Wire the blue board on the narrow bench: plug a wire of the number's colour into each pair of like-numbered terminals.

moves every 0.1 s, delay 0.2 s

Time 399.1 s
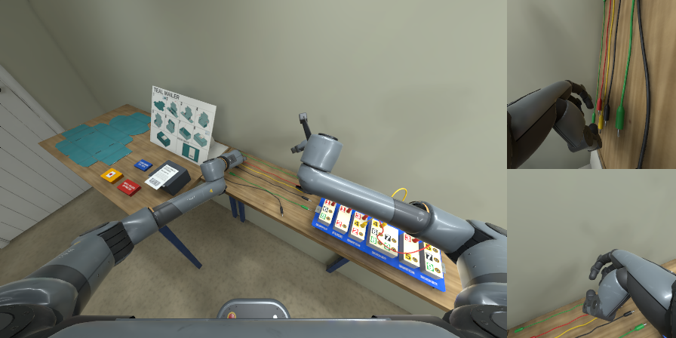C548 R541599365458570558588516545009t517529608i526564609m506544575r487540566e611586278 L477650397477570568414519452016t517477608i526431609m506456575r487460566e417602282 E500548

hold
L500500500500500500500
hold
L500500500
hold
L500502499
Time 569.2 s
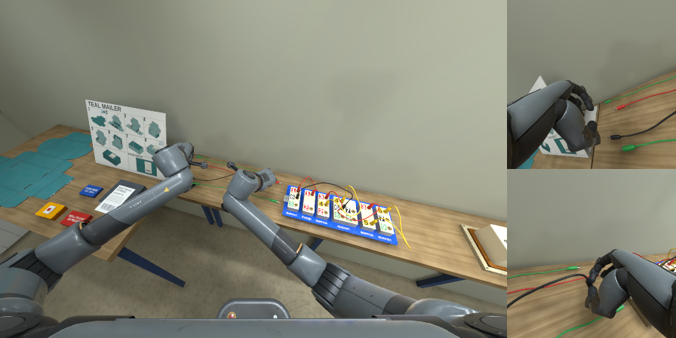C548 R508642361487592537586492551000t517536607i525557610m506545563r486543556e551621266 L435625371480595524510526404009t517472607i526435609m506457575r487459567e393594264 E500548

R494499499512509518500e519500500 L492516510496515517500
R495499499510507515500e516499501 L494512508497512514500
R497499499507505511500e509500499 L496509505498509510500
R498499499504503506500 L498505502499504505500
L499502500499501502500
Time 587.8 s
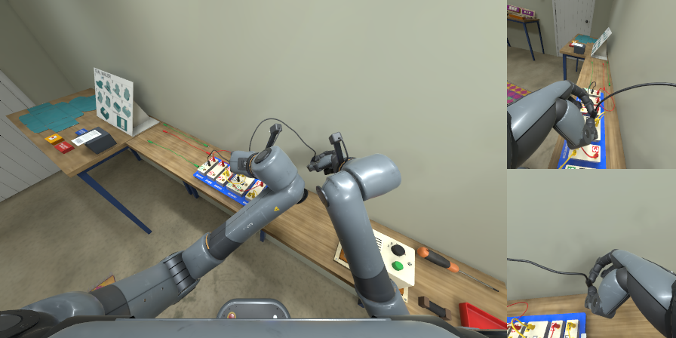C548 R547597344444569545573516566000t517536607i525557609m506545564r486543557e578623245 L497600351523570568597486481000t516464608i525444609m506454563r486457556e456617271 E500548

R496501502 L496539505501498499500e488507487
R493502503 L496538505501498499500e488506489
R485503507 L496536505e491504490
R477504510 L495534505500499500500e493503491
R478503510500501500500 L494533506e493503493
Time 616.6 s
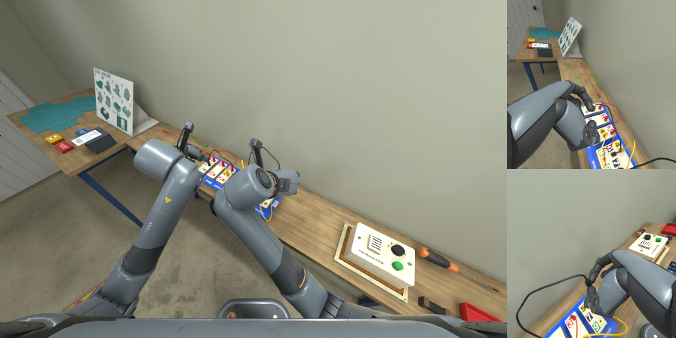C548 R520602337487570571598518500000t518535608i525556609m506545562r486544555e545623253 L459598354552571548578484440006t517470608i525437609m506456575r487460567e424620254 E500548

hold
hold
L500502499501500499500
L500503497
L500502497501500499500
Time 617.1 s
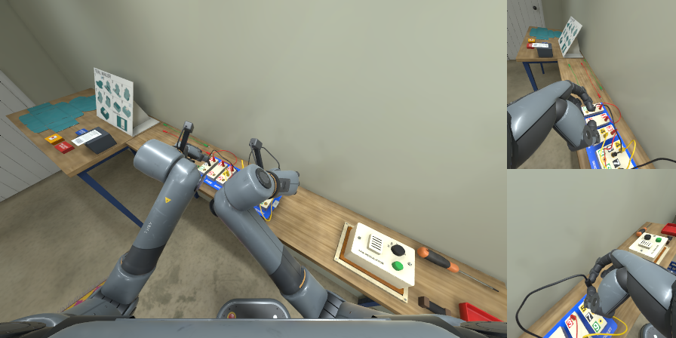C548 R520603337487570570598518500000t518535608i525556609m506545563r486544556e544623253 L459598354552571548578484440006t517470608i525437609m506456575r487460567e424620254 E500548

L500501499
R499500500
R499500500
hold
hold
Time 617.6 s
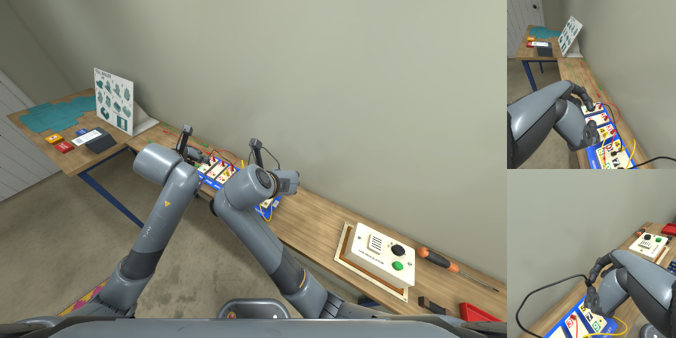C548 R520603337487570570598518500000t518535608i525556609m506545563r486544556e544623253 L459599353553569549578484439006t517470608i525437609m506456575r487460567e424621252 E500548

R501500499
L501499500
R501500500
hold
hold
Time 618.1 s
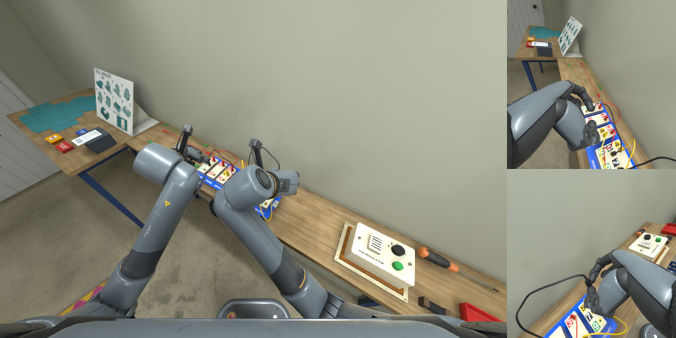C548 R520603337487570570598518500000t518535608i525556609m506545563r486544556e544624253 L459599354553569549578484439006t517470608i525437609m506456575r487460567e424621252 E500548

hold
R495522501501505501500e507502498 L495500501500502500500
R492544504501509501500e515503498 L491500502500503501500
R494554508500507500500t501513493i499488492r500499500e518503497 L493500502
R498552510t502515491i499486490e515502494 L498499501500501500500
R500547509t503518490i499484488
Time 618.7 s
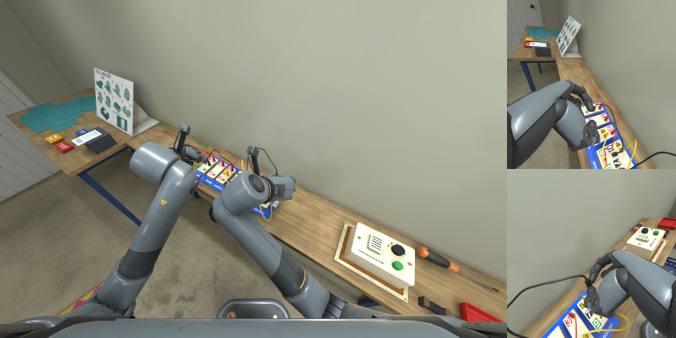C548 R519611338491569572598519494000t518535608i525556609m506545563r486544556e547624252 L457599354554569548577484438006t517470608i525437609m506456575r487460567e423620252 E500548

R500540507t504520488i499481486
R499530504t504522486i498479484
R499521502t505525484i498478482
R500510501i498477482
Rt504521487i498480486m500500499r500501499
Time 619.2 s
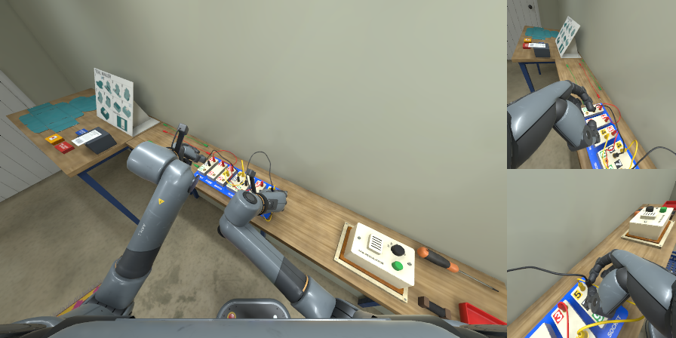C548 R518635342493569572598518491000t517536608i525556609m506545563r486543556e552625249 L457599354554570547576484437006t517470608i525437609m506456575r487460567e422620251 E500548

R500500500t504517490i499483489m500500498 L500500500
Rt503513493i499486492m500500499
hold
Rm500500501r500500501
R500499500
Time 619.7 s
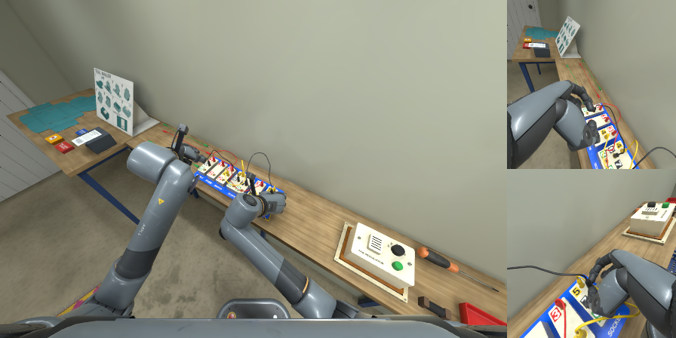C548 R518638342493569572598519491000t516536608i525556610m506545561r486544555e553625248 L457599354554569547576484437006t517470608i525437609m506456575r487460567e422620251 E500548

R501493500
R502486500
R508480500e504500505
R515476501
R524481502
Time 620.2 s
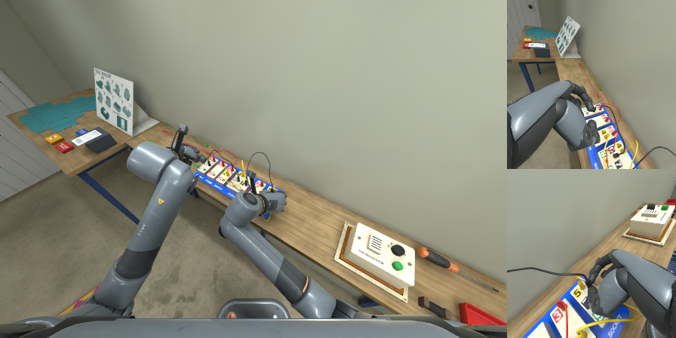C548 R518635342493569572598519491000t516536608i525556610m506545562r486544556e552625248 L457599354554569547576484437006t517470608i525437609m506456575r487460567e422620251 E500548

R530488503
R527494502
R520497501
R510499501
hold
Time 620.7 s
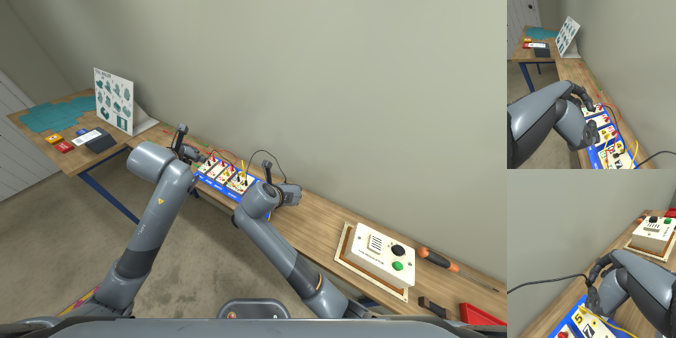C548 R530626343493569572598519492000t516536608i525556610m506545562r486544556e558626248 L457599354554569547576484437006t517470608i525437609m506456575r487460567e422620251 E500548

R500500500
hold
hold
R493501498
R485502497e495499503
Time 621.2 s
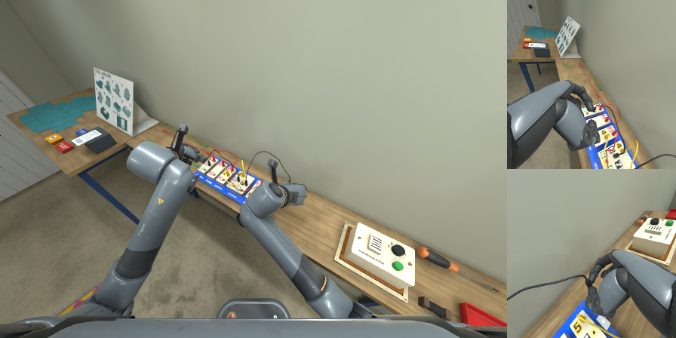C548 R533626344493569572598519492000t516536608i525556610m506545562r486544556e559626248 L457599354554569547576484437006t517470608i525437609m506456575r487460567e422620251 E500548

R475503495e490499504
R470507493e486499503
R472515495
R479523498
R489523500
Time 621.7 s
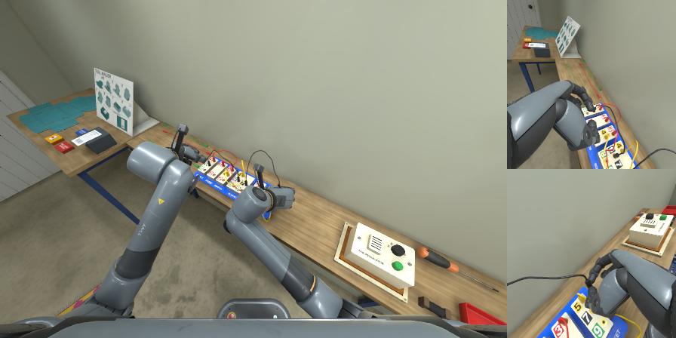C548 R522629341493569572598518491000t516536608i525556610m506545562r486544556e555625249 L457599354554570547576484437006t517470608i525437609m506456575r487460567e422620251 E500548

R496519500
R500511500
hold
R500500500
hold
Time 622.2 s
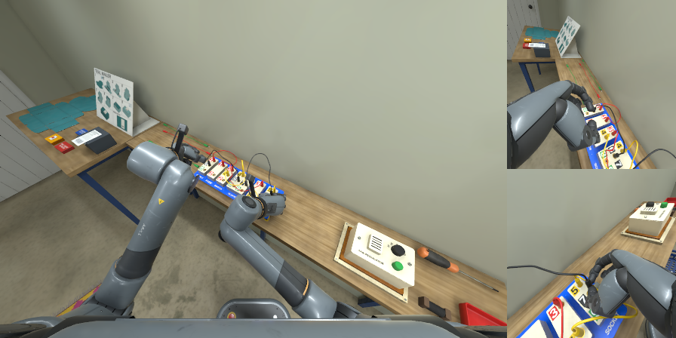C548 R517638341493569572598518491000t516536608i525556610m506545562r486544556e553626247 L457599354554570547576484437006t517470608i525437609m506456575r487460567e422620251 E500548

hold
hold
R500501500
R500503500
R500504500
R500503500
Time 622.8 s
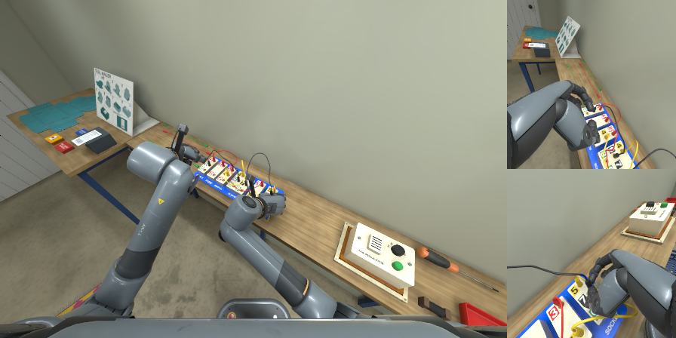C548 R517638341493569572598519491000t516536608i525556610m506545562r486544556e553626247 L457599354554569547576484437006t517470608i525437609m506456575r487460567e422620251 E500548

R500502500
R500502500
R500502500
R500502500
hold
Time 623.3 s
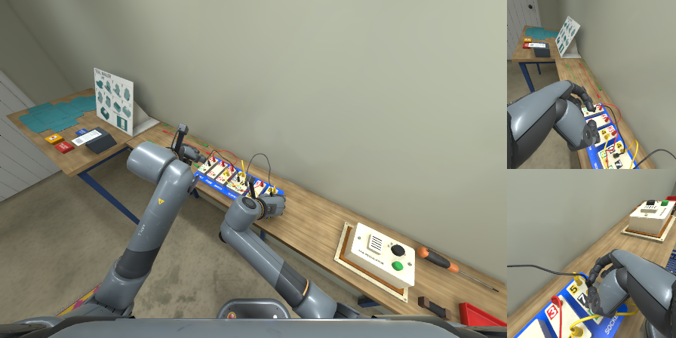C548 R517640341493569572598519491000t516536608i525556610m506545562r486544556e553626247 L457599354554569547576484437006t517470608i525437609m506456575r487460567e422620251 E500548

R500501500
R500502500
hold
R500501500
R500501500
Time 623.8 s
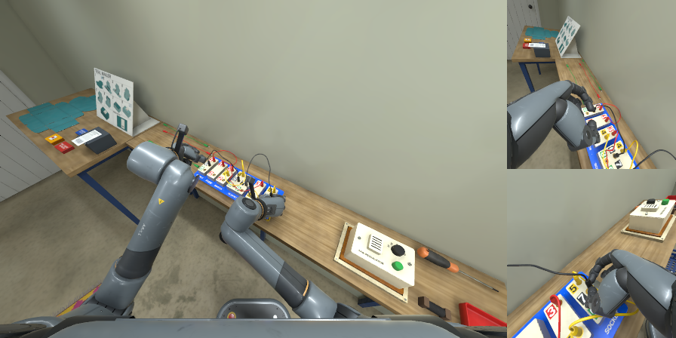C548 R517641341493569572598519491000t516536608i525556610m506545562r486544556e553626247 L457599354554569547576484437006t517470608i525437609m506456575r487460567e422620251 E500548

R500502500
R500502500
R500502500
hold
R500500500t504517491i499484489m500500501r500499500
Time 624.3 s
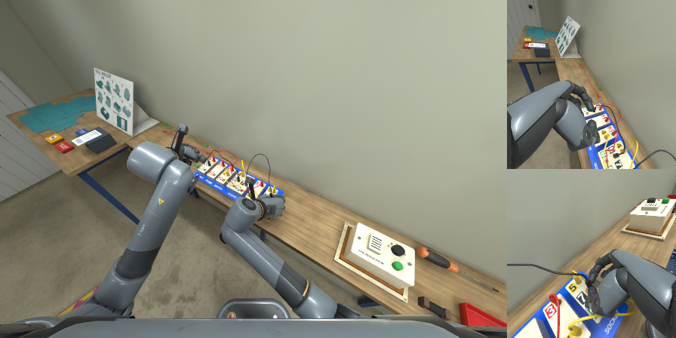C548 R517641341493569572598519491000t516536608i525556610m506545562r486544556e553626246 L457599354554569547576484437006t517470608i525437609m506456575r487460567e422620251 E500548

Rt504518490i499483488
hold
hold
hold
hold
